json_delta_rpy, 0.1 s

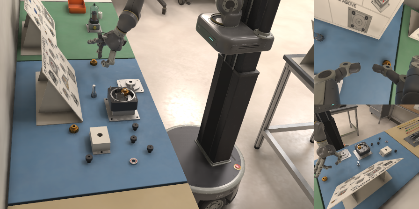R 597 -192 91, 44 -15 -89, 7 -98 20, 29, tips 0 -27 158, 30 123 159, 0 25 160, -30 125 157. Base. Camera 1038 1364 1044, -37 -72 -59, -92 37 12

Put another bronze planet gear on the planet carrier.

{"arm": {"position": {"x": 2.0, "y": -25.4, "z": -3.0}, "rotation": {"roll": 1.7, "pitch": 0.5, "yaw": -1.5}}}
